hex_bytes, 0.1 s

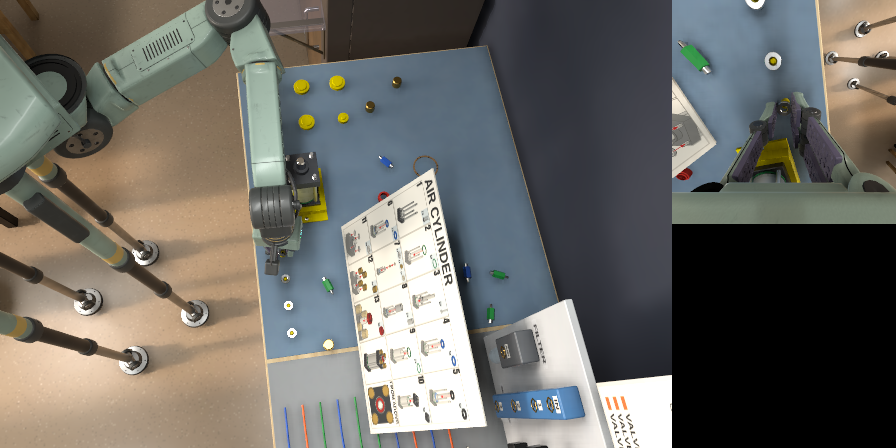R -85 1079 316, 0 100 0, -99 0 11, 17. Base. Camera 1938, 2 95 33, 100 -2 0

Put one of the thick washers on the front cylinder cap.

7E77FA70F800800800E6D800800800
